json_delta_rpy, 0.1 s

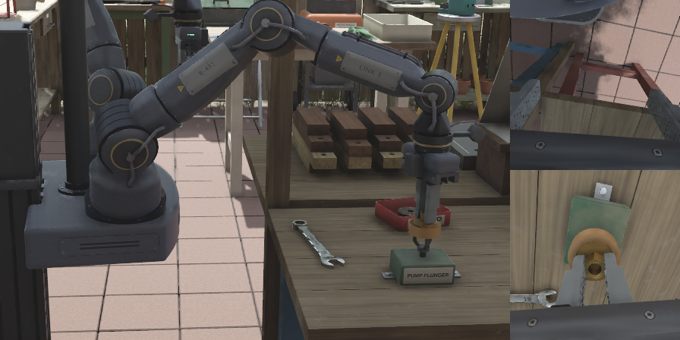R 582 -407 123, 0 0 -100, 18 -98 0, 18. L 228 191 264, 0 0 -100, 0 100 0, 110. Base. Camera -8 -1729 629, 20 94 -29, 98 -20 2

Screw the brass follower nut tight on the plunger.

{"right": {"grip": 0.29}}
